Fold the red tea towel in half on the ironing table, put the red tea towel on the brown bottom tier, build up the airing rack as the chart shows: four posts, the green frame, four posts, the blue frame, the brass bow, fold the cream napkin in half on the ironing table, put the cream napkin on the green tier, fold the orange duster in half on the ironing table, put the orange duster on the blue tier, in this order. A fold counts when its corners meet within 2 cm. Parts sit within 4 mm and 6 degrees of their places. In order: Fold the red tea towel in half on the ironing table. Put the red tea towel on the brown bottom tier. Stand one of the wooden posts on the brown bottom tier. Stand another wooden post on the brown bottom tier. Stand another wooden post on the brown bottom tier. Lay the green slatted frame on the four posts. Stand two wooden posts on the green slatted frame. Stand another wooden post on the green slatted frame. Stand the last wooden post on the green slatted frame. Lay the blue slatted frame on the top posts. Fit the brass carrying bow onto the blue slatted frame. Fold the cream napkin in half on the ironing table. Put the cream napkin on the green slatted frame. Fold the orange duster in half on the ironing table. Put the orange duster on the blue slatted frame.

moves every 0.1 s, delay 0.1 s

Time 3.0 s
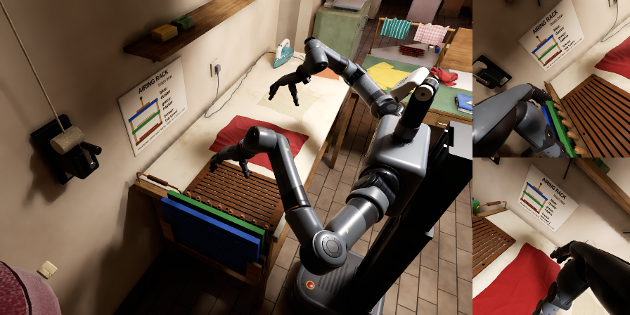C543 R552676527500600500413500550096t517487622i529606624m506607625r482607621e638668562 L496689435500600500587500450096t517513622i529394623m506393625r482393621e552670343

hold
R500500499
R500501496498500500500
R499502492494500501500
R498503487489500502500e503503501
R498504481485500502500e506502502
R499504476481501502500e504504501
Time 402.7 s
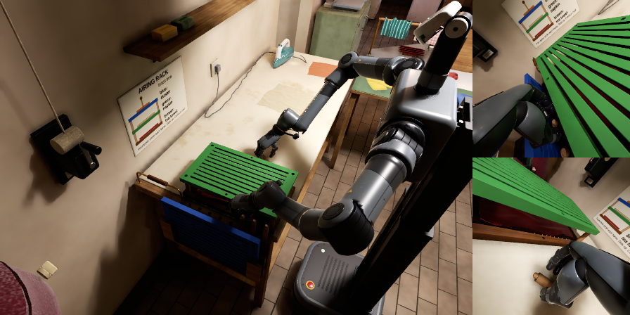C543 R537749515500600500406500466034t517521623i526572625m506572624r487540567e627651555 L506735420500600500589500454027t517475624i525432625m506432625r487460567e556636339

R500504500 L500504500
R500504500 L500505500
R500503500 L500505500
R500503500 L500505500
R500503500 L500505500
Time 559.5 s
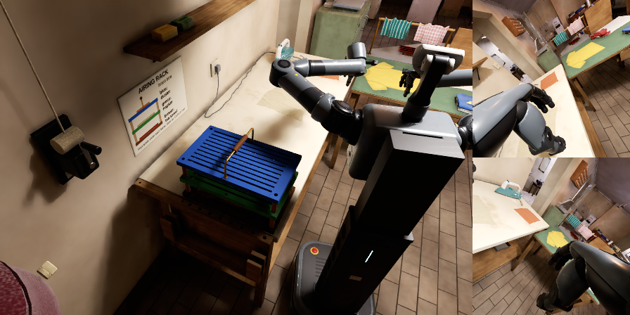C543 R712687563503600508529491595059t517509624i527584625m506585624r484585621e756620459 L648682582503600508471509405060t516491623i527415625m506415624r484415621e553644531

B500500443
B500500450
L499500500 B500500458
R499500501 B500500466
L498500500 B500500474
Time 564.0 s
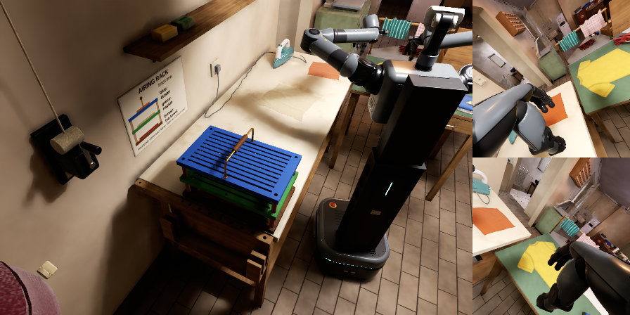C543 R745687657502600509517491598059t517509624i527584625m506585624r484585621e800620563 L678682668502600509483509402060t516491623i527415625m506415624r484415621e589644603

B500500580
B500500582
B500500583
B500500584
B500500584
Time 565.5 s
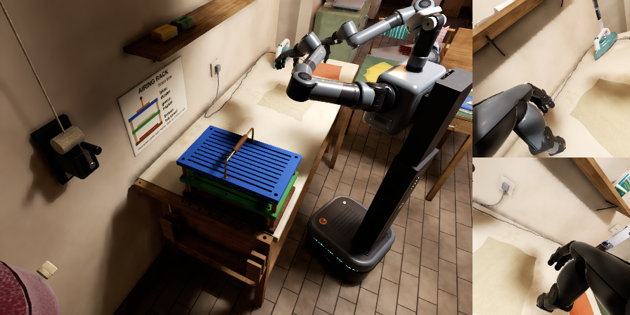C543 R617687651494600507435491575059t517509624i527585625m506585624r484585621e725620634 L567682606495600507565509425060t516491623i527415625m506415624r484415621e561644495

B500500543
B500500537
R501500501 L501500501 B500500530
B500500523
R501500501 L501499501 B500500515
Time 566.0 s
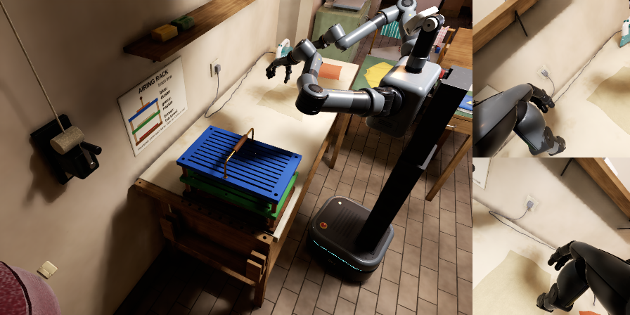C543 R597687637493600506423491563059t517509624i527584625m506585624r484585621e705620639 L554682585493600506577509437060t516491623i527415625m506415624r484415621e567644474

R502500501 L501499502 B500500508
hold
hold
L501500500
hold
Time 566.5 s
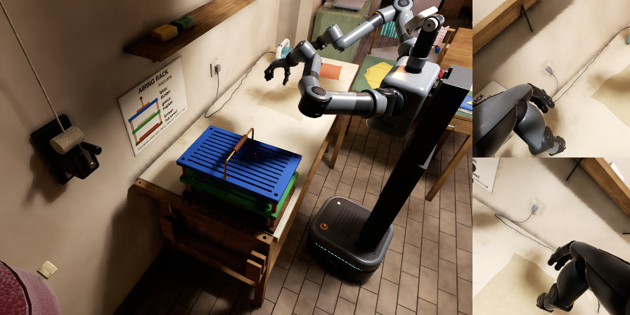C543 R595687636493600506422491562059t517509624i527584625m506585624r484585621e704620639 L553682582493600506578509439060t516491623i527415625m506415624r484415621e568644473

hold
R501504506 L502505507
R502508514 L504511514
R502514521499499499500 L506517522499499499500
R503517525 L507521526
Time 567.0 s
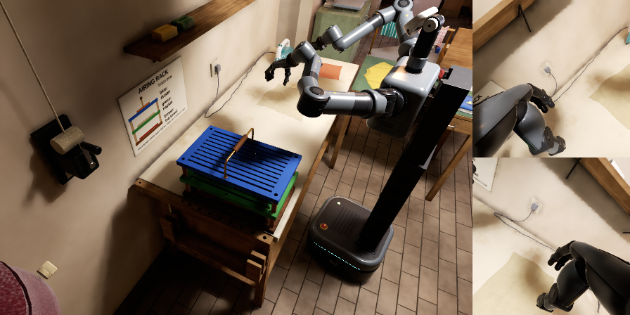C543 R595689638493600506422491562059t517509624i527584625m506585624r484585621e705621640 L554684585493600506578509438060t516491623i527415625m506415624r484415621e567646476

R504520526499499499500 L508524527499499499500
R504521525499499499500 L508525526499499499500
R503521523499499499500 L508525525499499499500
R503522522499499499500 L507525524e499510525
R503524521499499499500 L506526522500499499500
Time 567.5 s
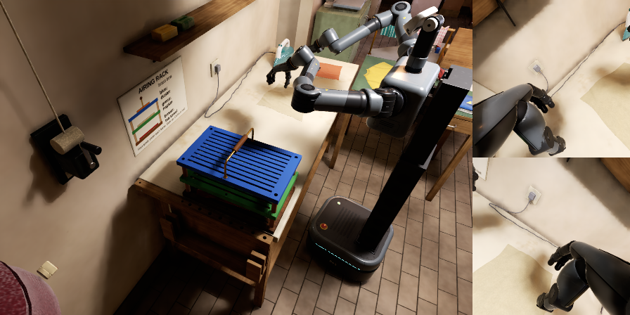C543 R597701653496600503420495560059t517509624i527585625m506585624r484585621e706627643 L559699601496600503580505440060t516491623i527415625m506415624r484415621e564654495

R503525521499499499500e495507503 L507527522500499499500
R503525520e495508503 L507529521499499499500
R504526520499500499500e495509503 L506529521499499499500
R504527519499499499500 L506530520
R503528518499499499500 L506530519500500499500
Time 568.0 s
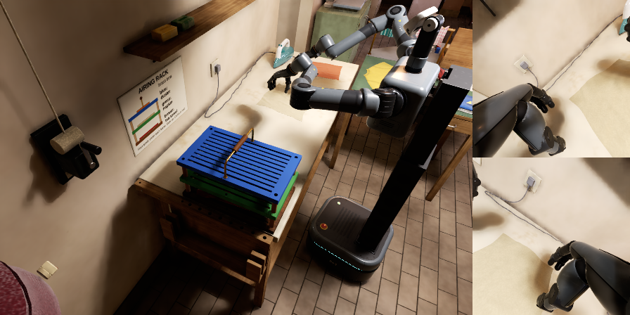C543 R599715664498600501419498559059t517509624i527585625m506585624r484585621e703632644 L563714613498600501581502442060t516491623i527415625m506415624r484415621e567662508

R503529516 L506531518499499498500
R503529516500499499500 L506531517
R504529516500499499500 L506531516e508513518
R504530514499499499500 L506532515500499500500e509512517
R504532513 L505532514
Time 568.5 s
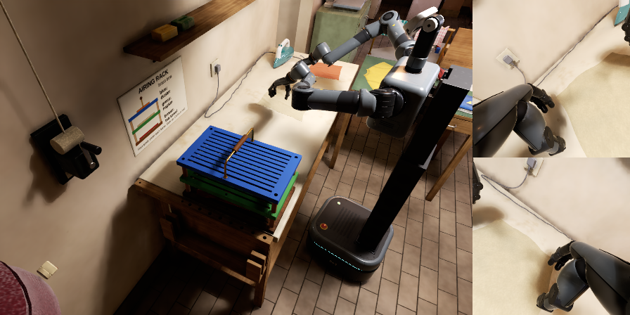C543 R601732673501600500418501557059t517509624i527584625m506585624r484585621e699640647 L566732622500600499582499443060t516491623i527415625m506415624r484415621e571670520

R503532512 L505532513
R503530508e493519503 L503530509
R501527504e494517502 L502526504
R501520501e496516502 L501521500
R500514499e497512501 L500514499
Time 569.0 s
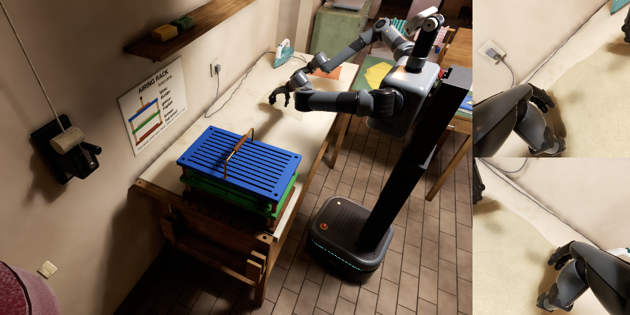C543 R603748678501600499418501557059t517509624i527585625m506585624r484585621e695650648 L568748627500600499582499443060t516491623i527415625m506415624r484415621e576678525

L500506500
R500502500
hold
L500500499
hold
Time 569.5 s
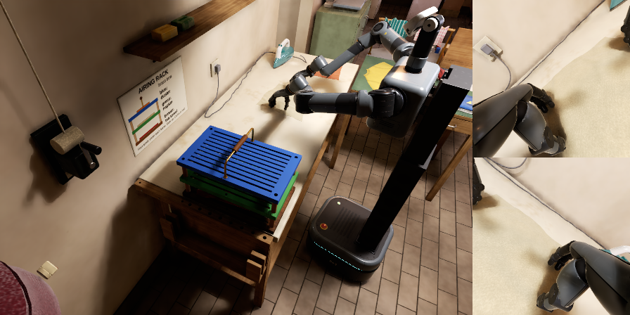C543 R603751678501600499418501557059t517509624i527585625m506585624r484585621e695651648 L568751627500600499582499443060t516491623i527415625m506415624r484415621e577679525

hold
hold
hold
R500502500 L500502500
R500505500 L500505500
R500507499 L500507500
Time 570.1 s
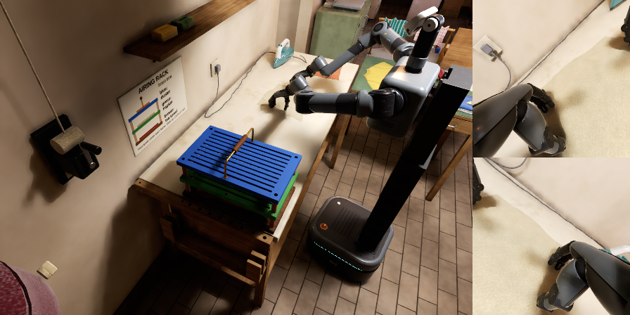C543 R603751678501600499418501557059t517509624i527585625m506585624r484585621e695652648 L568751627500600499582499443060t516491623i527415625m506415624r484415621e577679525

R500508499 L500508500
R501508500 L501507500
R501506500 L501506499
R501507500 L500507500
L500506500
